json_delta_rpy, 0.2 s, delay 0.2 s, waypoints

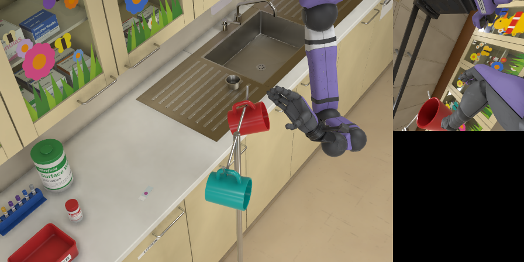R -138 434 657, 24 83 51, 72 -50 48, 93, tips 15 -9 122, 21 104 119, 4 105 123, -13 105 119, -28 102 98. Base. Camera -720 1414 1703, 49 -52 -70, -77 -63 -7

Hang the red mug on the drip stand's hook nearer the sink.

{"arm": {"position": {"x": -11.9, "y": -32.9, "z": -8.0}, "rotation": {"roll": 0.1, "pitch": 0.6, "yaw": 2.0}, "thumb": {"thumb_x": -0.2, "thumb_y": 0.0, "thumb_z": 0.5}, "index": {"index_x": 0.1, "index_y": 0.0, "index_z": 0.0}, "middle": {"middle_x": 0.1, "middle_y": 0.1, "middle_z": -0.1}, "ring": {"ring_x": 0.1, "ring_y": 0.1, "ring_z": 0.0}, "little": {"little_x": 0.0, "little_y": -0.5, "little_z": 0.1}}, "base": {"forward": 0.0, "left": 0.3, "turn_left": 0.0}}
